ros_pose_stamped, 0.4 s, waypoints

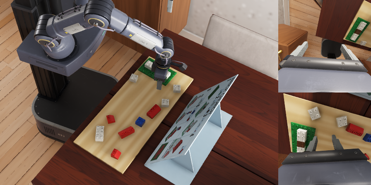R 546 -134 74, 0 0 -100, 11 -99 0, 48. L 478 204 247, 0 0 -100, 0 -100 0, 110. Base. Camera 797 -1137 1391, -20 56 -81, 93 36 3
right_pose: {position: {x: 0.5459, y: -0.1342, z: 0.0741}, orientation: {x: 0.999, y: 0.053, z: -0.002, w: 0.001}}
right_gripper: {position: 0.0476}
left_pose: {position: {x: 0.4775, y: 0.2039, z: 0.2467}, orientation: {x: 1.000, y: 0.000, z: -0.001, w: 0.000}}
left_gripper: {position: 0.1100}
base: {forward: 0.0000, left: 0.0000, turn_left: 0.000}

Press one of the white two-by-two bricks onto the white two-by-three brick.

right_pose: {position: {x: 0.5930, y: -0.1959, z: 0.0603}, orientation: {x: 0.988, y: 0.154, z: -0.003, w: 0.000}}
left_pose: {position: {x: 0.4777, y: 0.2034, z: 0.2466}, orientation: {x: 1.000, y: 0.000, z: -0.001, w: 0.000}}
base: {forward: -0.0001, left: 0.0000, turn_left: 0.000}
